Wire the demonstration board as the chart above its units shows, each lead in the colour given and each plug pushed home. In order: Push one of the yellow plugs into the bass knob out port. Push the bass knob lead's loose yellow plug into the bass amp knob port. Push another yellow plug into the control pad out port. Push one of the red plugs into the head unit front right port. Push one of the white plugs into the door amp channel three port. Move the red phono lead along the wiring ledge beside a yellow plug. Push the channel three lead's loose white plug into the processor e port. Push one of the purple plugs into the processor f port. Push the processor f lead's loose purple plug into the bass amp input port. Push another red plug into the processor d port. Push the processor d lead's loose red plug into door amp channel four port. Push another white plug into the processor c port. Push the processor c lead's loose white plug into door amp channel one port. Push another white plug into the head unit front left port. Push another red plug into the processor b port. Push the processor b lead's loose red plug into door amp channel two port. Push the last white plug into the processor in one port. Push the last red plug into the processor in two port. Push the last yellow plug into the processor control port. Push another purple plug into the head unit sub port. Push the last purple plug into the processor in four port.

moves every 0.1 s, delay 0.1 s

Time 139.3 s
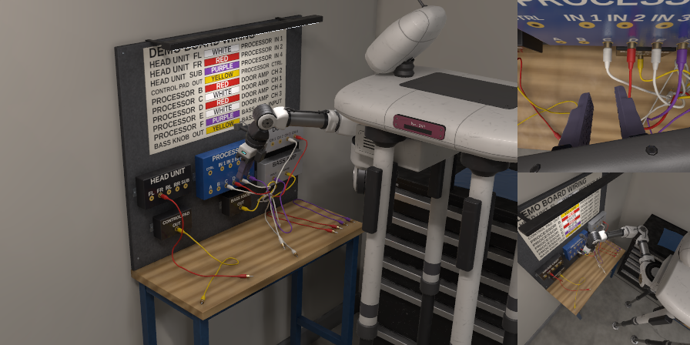C522 R490715773469594517543498590026e593676783

R545503469499449485500e520503496
R542519475502448484500e514510498
R538528481504448485500e508509498
R533537487507449486500e507509499
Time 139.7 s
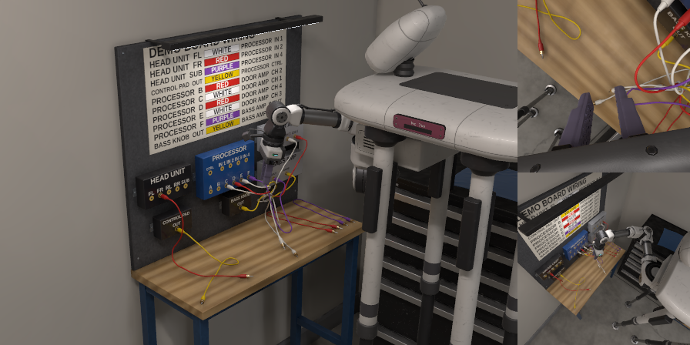C522 R509717761485599500471495596026e603677781

R529542493510449487500e505511500
R524545498512449490500e507509499
R521547503513450493500e512508497
R517545506514453496500e515506496
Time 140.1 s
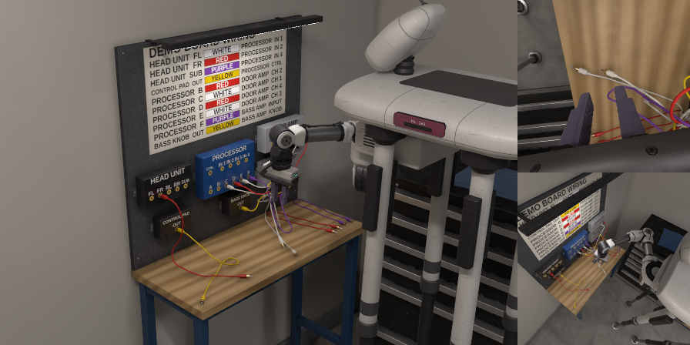C522 R520736759499599510414494550026e606681780

R512540507513458498500
R508530505510468499500
R504520504507478500500
R502510502503489501500
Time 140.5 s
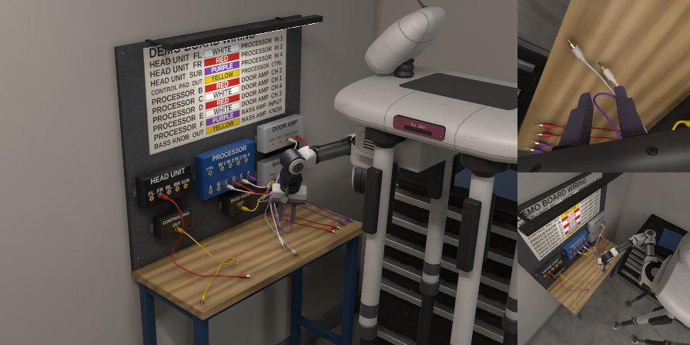C522 R525750761492597525400493496026e613683778

hold
R500500500500500500500
hold
hold
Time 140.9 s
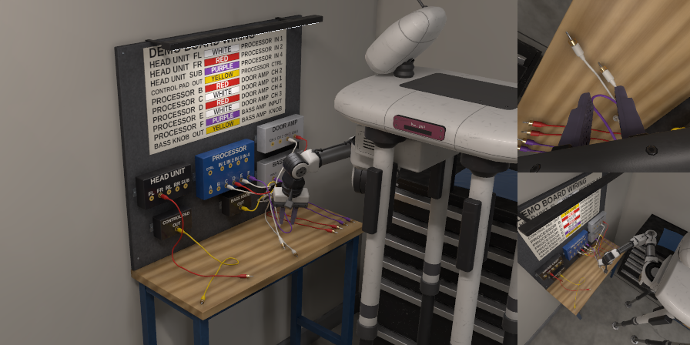C522 R525752761490596526401493490026e615684777

R500503501501499500500
R499508503502498499500
R498515505504496498500
R497520507506494497500
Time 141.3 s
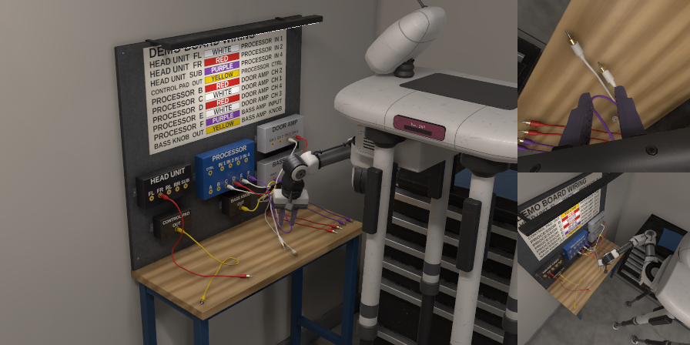C522 R525754762491596527401494488026e614684778

R496524508507492496500
R495526509508492496500
R495525508508492496500
R496522508507493497500
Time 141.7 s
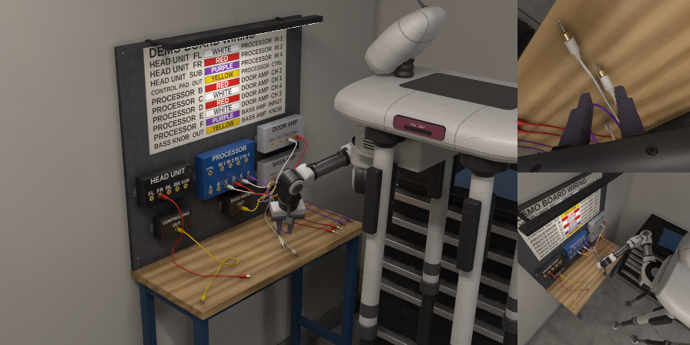C522 R523766766492592538403502475026e606687780

R497517506505495498500
R498512505504497499500
R498509504503498500500
R498509505502498500500
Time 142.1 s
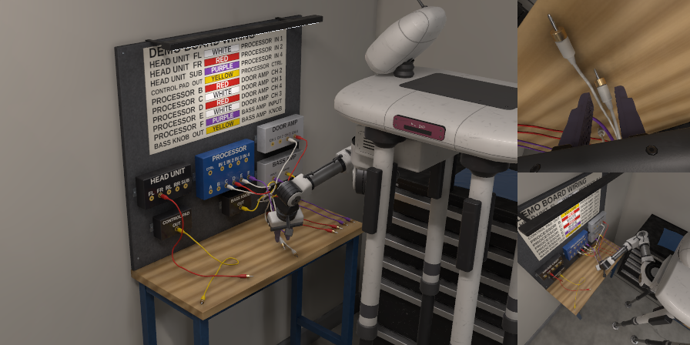C522 R522771768492590543405506470026e603688781

R498508505
R499507504
hold
R500501501
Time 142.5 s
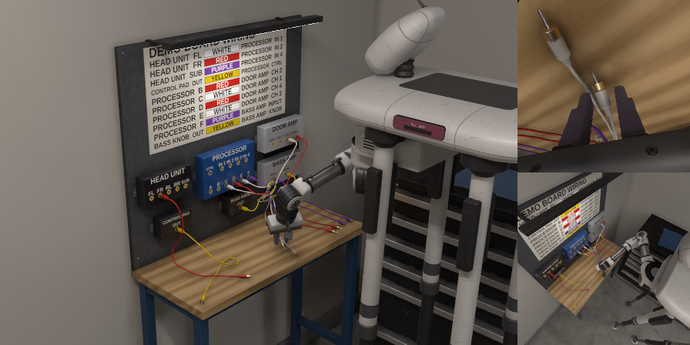C522 R521775770492590543405506469026e602690781

hold
hold
R500500500500500500474
hold
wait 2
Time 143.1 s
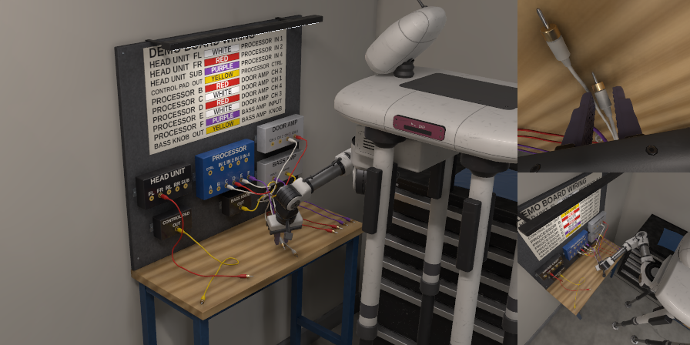C522 R521775770492590543405506469015e602690781

hold
hold
R500499499
R501492495
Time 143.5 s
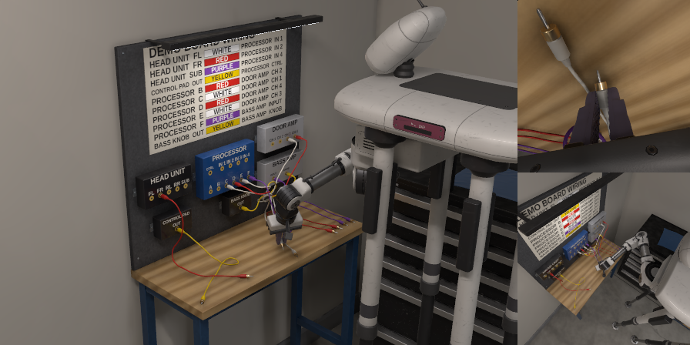C522 R521774770492590543405506469011e602690781

R503482490499501500500
R506468485498506499500
R508456483496514499500
R511446486493524499500
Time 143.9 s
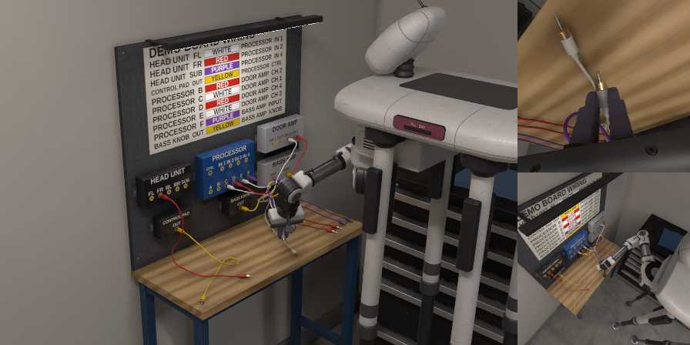C522 R523762764496591541403506478011e603685781

R513441492490532500500
R512443498488537501500
R510448503487539502500e509466496
R507456509488539504500e512452493
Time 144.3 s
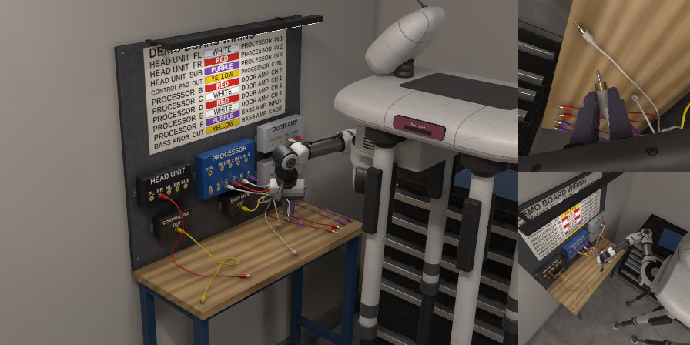C522 R528741762510596527402504520011e605682780

R504462515489540506500e518463491
R501470520490540508500e521488492
R500476526491539509500e521499492
R498481530492538510500e519505493
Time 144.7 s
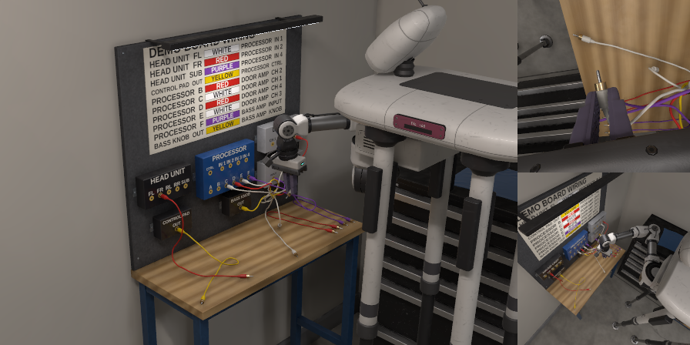C522 R529726771508600503433503575011e614669777

R497483533494539511500e518505493
R496484534496539512500e517505493
R496484536498538512500e518503492
R495484538500538512500e514507494
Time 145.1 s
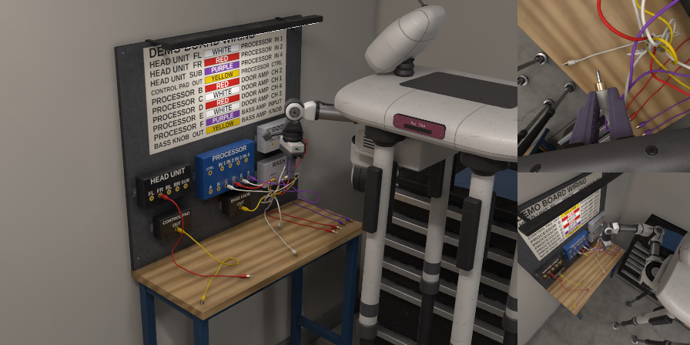C522 R528720783493600496477502597011e620671774

R495484540501539512500e510511496
R495485542503539512500e509506496
R495486543504538512500e507498496
R496486541506535510500
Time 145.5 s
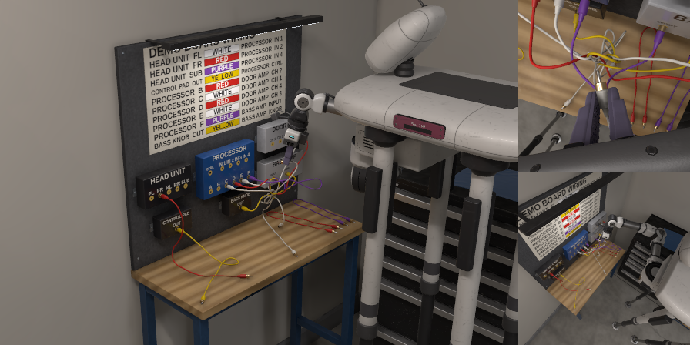C522 R526713801476597507532501595011e625674772

R497487536506531508500
R498491526505524506500
R499494517504516504500
R499497509
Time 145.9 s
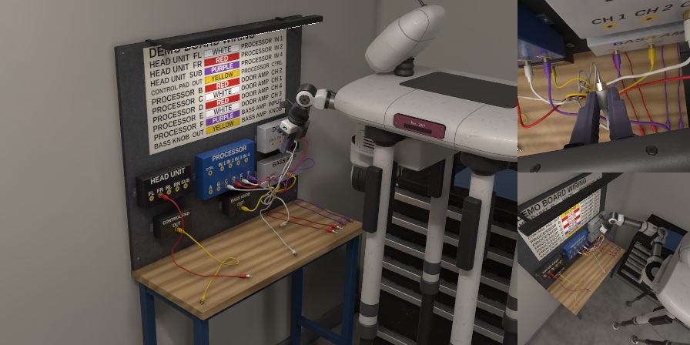C522 R525709814472593525567500574011e626671772

R500499503501502500500
R500500500
R500500499500500500500
hold
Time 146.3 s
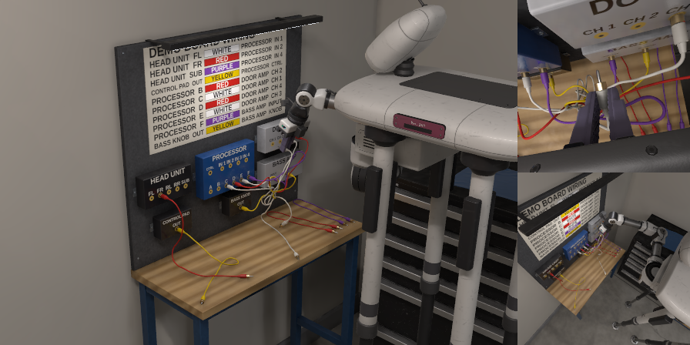C522 R525708816472592528570500571011e625671772

R500500500
R499500503
R499500506
R498501510499500499500e493496503
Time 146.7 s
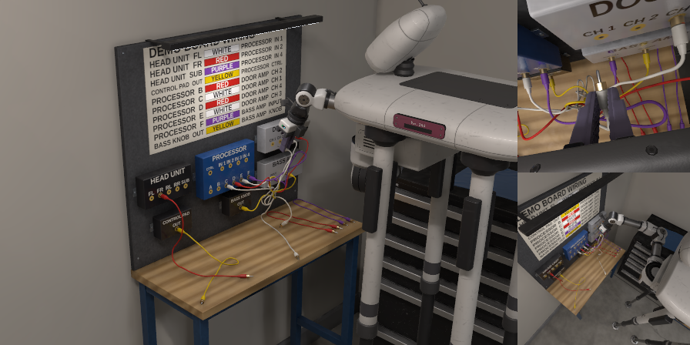C522 R524708817472592528570500571011e625671772

R497501513
R494500513499500499500
R493500511
R493500510
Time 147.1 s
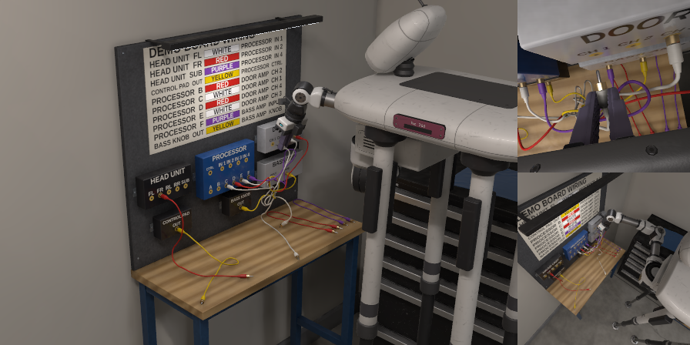C522 R522708821473593526570500571011e622670773

R493499508
R494499506
R495500505
hold
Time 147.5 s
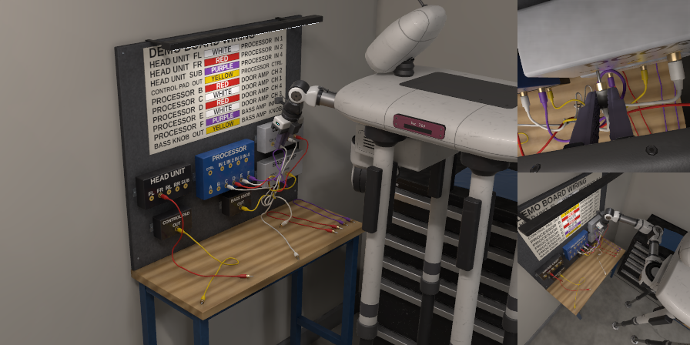C522 R520709824474593526570500571011e617670775

hold
hold
hold
R496498503501500502500
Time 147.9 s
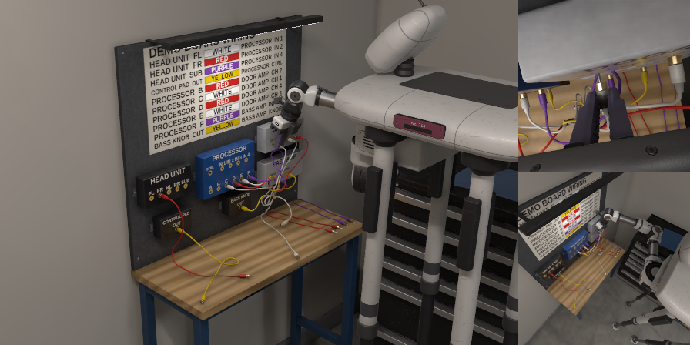C522 R520709825474593526570500571011e617670776

R494498505
R493499507502500502500
R493499507503500502500
R491499508503500503500
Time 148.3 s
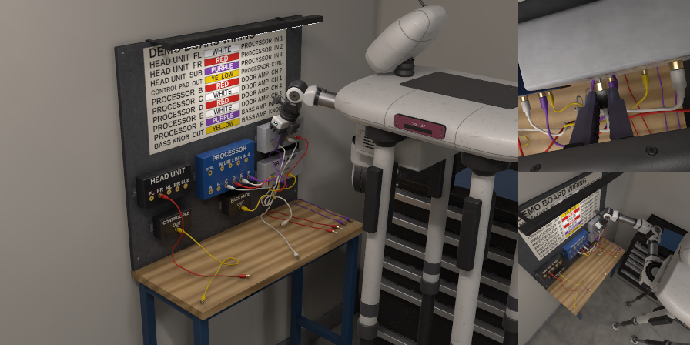C522 R519709826474593526570500571011e616671776

R490499509e497499501
R492499508
R492499507
R492499507503500503500
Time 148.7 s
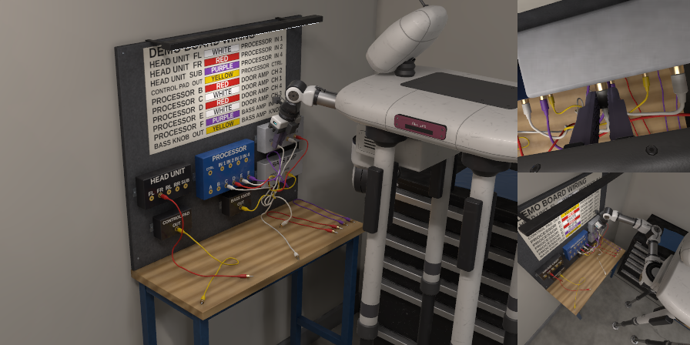C522 R518709826473593526570500571011e615670777

hold
R493499507
R496499504
R499499500503500503515
R500499500
hold
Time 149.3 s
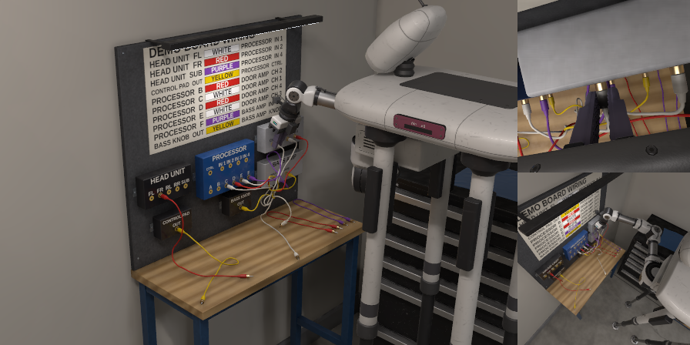C522 R518709826473592527570500571011e616671776

hold
hold
R500500500
R500499499
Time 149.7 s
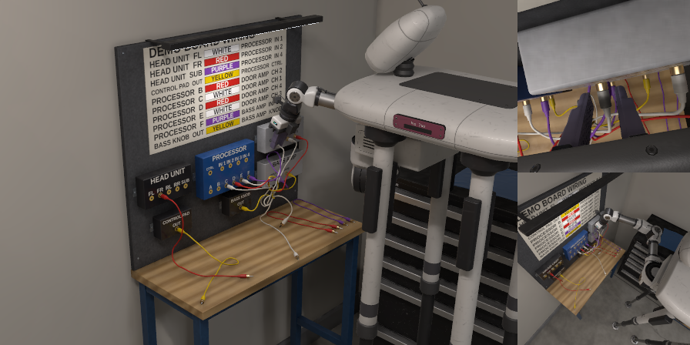C522 R518709826471592528570500571026e617671776

R503492496
R507486492
R514485479501500501500e519492490
R521488466e529495485
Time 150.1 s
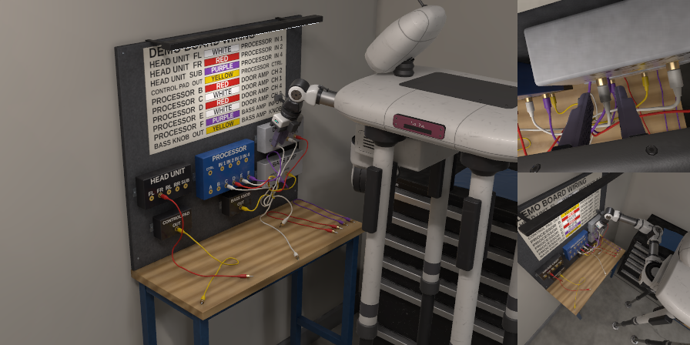C522 R519706825471591528570500571026e618670775

R526494455502499501500e536499480
R526501450502497502500e540504476
R521513448503494503500
R515524448503492504500
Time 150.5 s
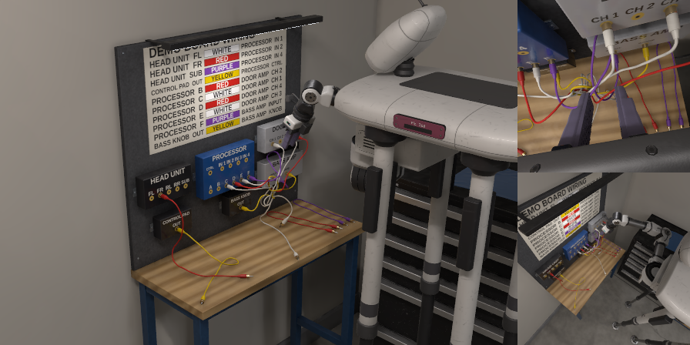C522 R529703808468590531569500572026e633669767

R507534451503490505500
R501540455504488506500
R494546461505487507500e520541480
R489549466505486509500e516545478
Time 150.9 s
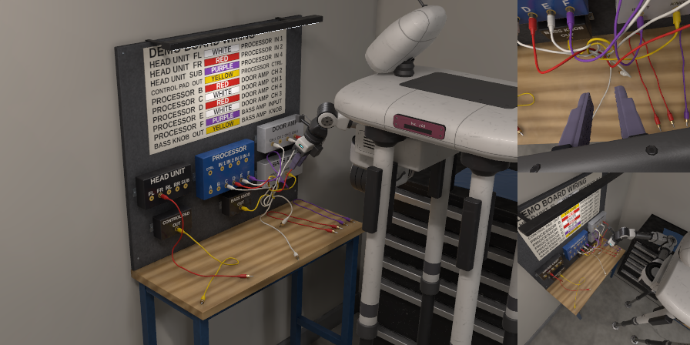C522 R532715787458585531558500581026e645683758

R482550474505485510500e510549480
R476549481505486511500e503551482
R471543492504487511500e495545489
R469534501503489510500e489535497
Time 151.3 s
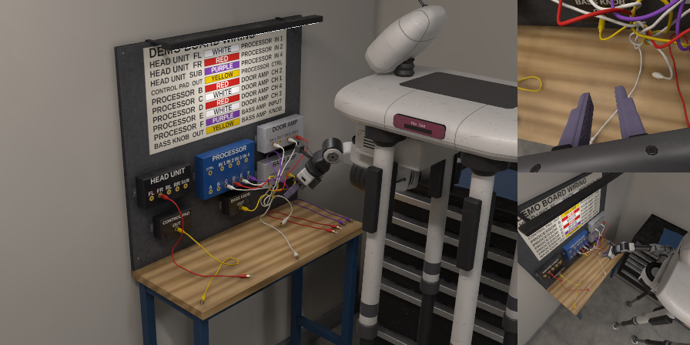C522 R525736775440575526540500592026e649703750

R474523506502493507500e489523503
R482513507502496504500e490512505
R491505505501498502500
hold
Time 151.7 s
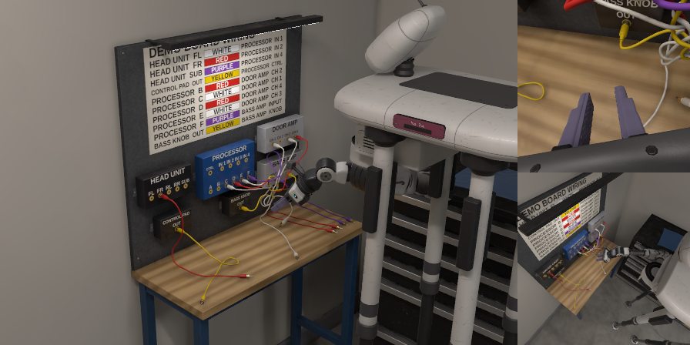C522 R514746777429567522529500596026e645713750

hold
hold
R503493495500499500500
R506485489500497499500
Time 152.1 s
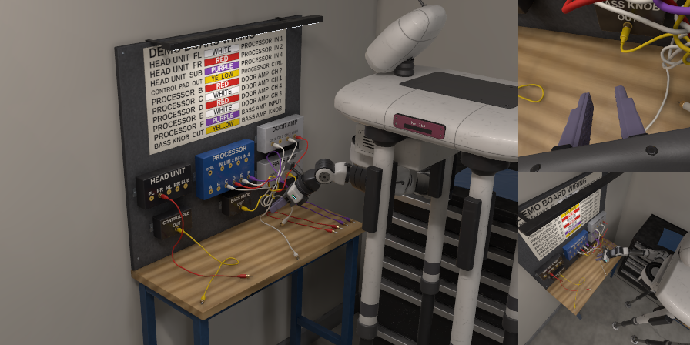C522 R513747777429567521528500596026e644714750

R511474481500488497500
R514468474499478496500
R514472469499467494500e508451508
R513482468500459492500e496469513
